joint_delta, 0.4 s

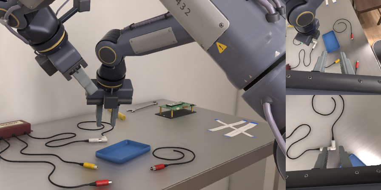R joints -22 75 -20 40 -23 56 60, 730 -86 62, 36 -24 -90, -55 -83 0, 26. L joints 1 43 1 69 27 65 57, 599 87 202, 7 -71 -70, -92 23 -32, 30. Torso joints 540. Camera -54 620 361, 67 -72 -21, -73 -69 4

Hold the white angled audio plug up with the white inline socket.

R501509498489499498505500 L507499503507515486504500
